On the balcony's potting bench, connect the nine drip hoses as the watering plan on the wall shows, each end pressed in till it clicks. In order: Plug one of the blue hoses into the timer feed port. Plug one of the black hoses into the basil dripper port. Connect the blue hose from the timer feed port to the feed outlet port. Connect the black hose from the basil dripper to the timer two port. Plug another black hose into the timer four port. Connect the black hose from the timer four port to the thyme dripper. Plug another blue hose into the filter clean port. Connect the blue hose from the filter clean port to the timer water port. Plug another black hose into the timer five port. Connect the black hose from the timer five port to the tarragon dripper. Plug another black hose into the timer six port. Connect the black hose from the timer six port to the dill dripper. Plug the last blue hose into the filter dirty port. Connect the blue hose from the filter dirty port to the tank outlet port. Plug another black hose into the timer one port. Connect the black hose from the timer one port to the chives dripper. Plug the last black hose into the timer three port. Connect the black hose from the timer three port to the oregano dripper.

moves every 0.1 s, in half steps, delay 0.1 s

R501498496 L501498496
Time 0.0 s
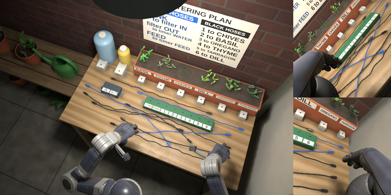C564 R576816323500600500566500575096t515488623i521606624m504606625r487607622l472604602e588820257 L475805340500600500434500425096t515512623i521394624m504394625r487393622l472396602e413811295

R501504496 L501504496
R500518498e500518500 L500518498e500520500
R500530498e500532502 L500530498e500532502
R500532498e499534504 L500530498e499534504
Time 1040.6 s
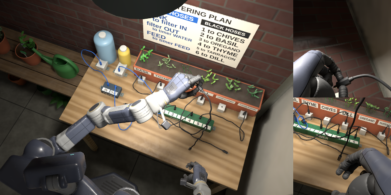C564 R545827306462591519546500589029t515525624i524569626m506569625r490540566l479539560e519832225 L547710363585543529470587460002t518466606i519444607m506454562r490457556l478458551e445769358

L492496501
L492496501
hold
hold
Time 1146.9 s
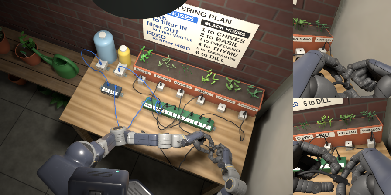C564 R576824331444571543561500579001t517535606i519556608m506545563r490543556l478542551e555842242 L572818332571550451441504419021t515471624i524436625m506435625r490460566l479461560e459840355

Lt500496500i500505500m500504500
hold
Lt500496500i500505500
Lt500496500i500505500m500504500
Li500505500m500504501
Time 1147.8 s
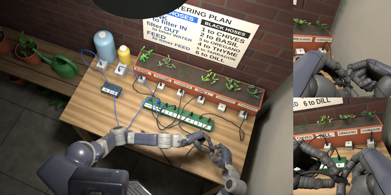C564 R576824331444571543561500579001t517535606i519556608m506545563r490543556l478542551e555842242 L572817332571550451441504419004t515464625i525446626m506444626r490460566l479461560e459839355

Lt500496499i499505498m500502499
Lt500490497i498507497m500504497r500500498l500500498
Li499506498r500500497
Lt500493499i499504499m500503499l501500497
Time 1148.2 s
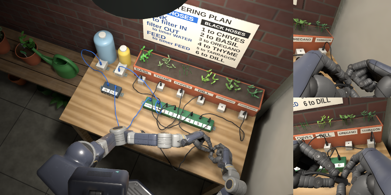C564 R576824331444571543561500579001t517535606i519556608m506545563r490543556l478542551e555842242 L572817333571550451442504419001t515463625i524449626m506446626r490460566l479461559e459839355

Lr500500497
Lt500493498l500500498
Lt500492497i498505498m500505498r500499498l500500498
Lt501491497i498506498r500499498l500499498
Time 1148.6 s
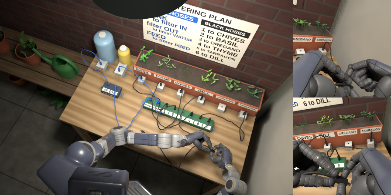C564 R576824331444571543561500579001t517535606i519556608m506545563r490543556l478542551e555842242 L572817333571550451442504419000t515462625i525449626m506446626r490460562l479461556e459839355

Rt501504498i500497498 Lr500499498
Rt500501500i500499500 Lt500492498r500499498l500499498
Rt500498500i500501500
Rt501497500i500503500
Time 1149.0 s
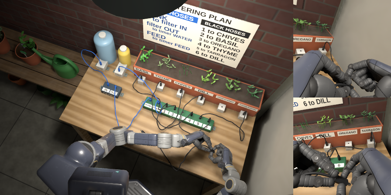C564 R576824331444571543561500579002t517534607i519557608m506545563r490543556l478542551e555842242 L572817333571550451442504419000t515463625i524449626m507446626r490459560l478459554e458839355

Rt501496500i500504500 Ll501500500
Rt500493501i499509500m500499503r500499502l500499501 Lt501493498i499504499m500503499r500500501l501500501
Rt499484500i498516500m500499507r500500504l501497503
Rt499487501m500498507r500499504l501498505
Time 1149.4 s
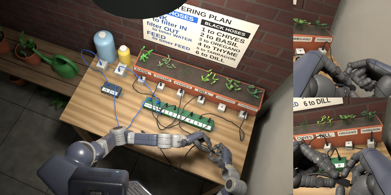C564 R576823331444571543561500579010t517529607i518562608m506545563r490543557l478541551e555842242 L572818332571550451441504419000t514462625i524451625m507447626r490458559l479459553e459839355

Rt500494499m500499507r500497504l500499503 Lm499503498
Rt500500499r500498504l500500502
Rm500501503r500499505l500500502
hold
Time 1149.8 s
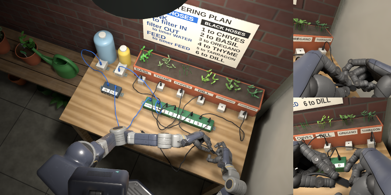C564 R576824331444571543561500579027t516518607i517575608m506543572r490540562l478539555e555842242 L572818332571550451441504419000t514462625i524452625m506447626r490458560l479459554e459839355

R501496496m500500501
R510490489m500500501l500500502 L496496499
R517486484 L496494501
R521484481502500498500 L497494504500500502500
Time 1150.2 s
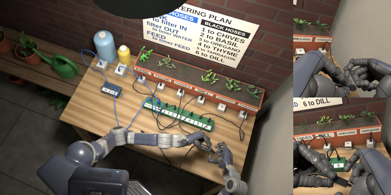C564 R578822329444571543561500579026t516518606i517575608m506544574r490540566l478539558e557841242 L572817332571550451441504419000t514462625i524452625m506447625r490458560l479459554e459839355

R517490484507502497500l501500501 L494496515503498507500
R501504496511506496500 L485496532506494513500
R485514508513506494500 L478494551509492520500
R478518513513506494500 L474492567510492526500
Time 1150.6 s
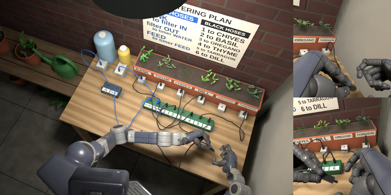C564 R581821327446569548563495578026t516518606i517575608m506544574r490540566l479539559e555842241 L571817336570555454443503418000t514462625i524452625m506447625r490458560l479459554e459837357

R475522516513508494500 L472494577512490530500
R475524516515508494500 L470496578514490530500e506450541
R475522516515508492500 L468496578514490530500
R476522514513508492500 L466498580514490530500
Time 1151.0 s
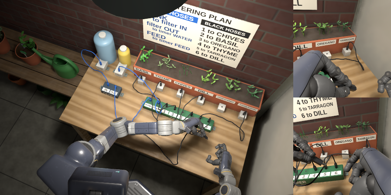C564 R576827332453565559567483572026t516518606i517575608m506544574r490540566l479539559e541852240 L564817355557575465450498413000t514462625i524453625m506447625r490458560l479459554e461826367

R475524516513506494500 L463500581514490530500
R475526516515506494500 L461502583514490530500
R475530516515508494500 L461506583514490530500e494456527
R475532516513508494500 L459508583514490530500
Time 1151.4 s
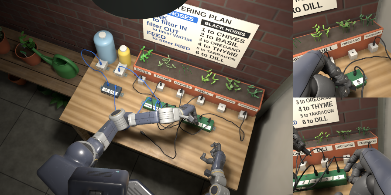C564 R571833336460561569570472566026t516518606i517575608m506544574r490540566l479539559e527858241 L555818374540589477458496410000t514462625i524453625m506447625r490458560l479459554e460817373

R476534514513506494500 L460512579512490528500
R478538513513506494500 L463520573512490526500
R480538513513506494500 L467528568511492524500
R484536510509506495500 L471534560509492522500
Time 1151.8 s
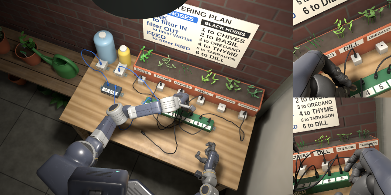C564 R567839339465556575571463560026t516518606i517575608m506544574r490540566l479539559e515860240 L547821390523596486465495407000t514462625i524453625m506447625r490458560l479459554e458812376

R489530506507504497500 L477540547507494517500e489496506
R493522503504502499500 L484540536506496511500
R496512501 L488528523505498507500
R496504499 L495512507
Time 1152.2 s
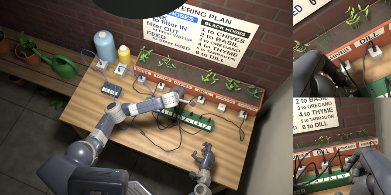C564 R565846341469552579572458555026t516518606i517575608m506544574r490540566l479539559e506861240 L541830401510599492470496405000t514462625i524453625m506447625r490458560l479459554e456812377

hold
hold
hold
hold
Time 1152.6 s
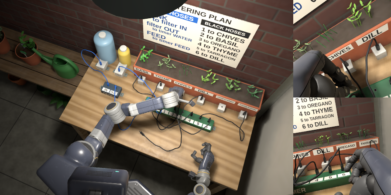C564 R564847341469552580572458555026t516518606i517575608m506544574r490540566l479539559e506861240 L540832403509599493470496405000t514462625i524453625m506447625r490458560l479459554e456812377

hold
R500500498 L501498496
hold
R500498498
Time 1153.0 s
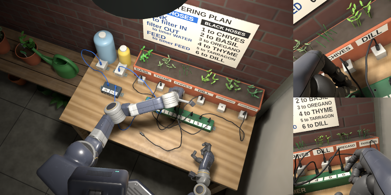C564 R565847341469552579572458555026t516518606i517575608m506544574r490540566l479539559e506861240 L541832402509599493470496405000t514462625i524453625m506447625r490458560l479459554e456812377

hold
hold
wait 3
L498502498
L502516498
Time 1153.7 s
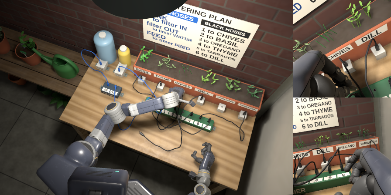C564 R565847341469552579572458555026t516518606i517575608m506544574r490540566l479539559e506861240 L541832402509599493470496405000t514462625i524453625m506447625r490458560l479459554e456812377

L505532497
L509538495
L511536496
L513534494
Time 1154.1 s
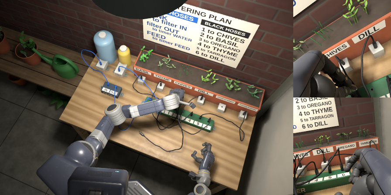C564 R565847341469552579572458555026t516518606i517575608m506544574r490540566l479539559e506861240 L542838402509599493470496405000t514462625i524453625m506447625r490458560l479459554e456815376

L513534492
L513532492
L511530494
L509528493e507504495
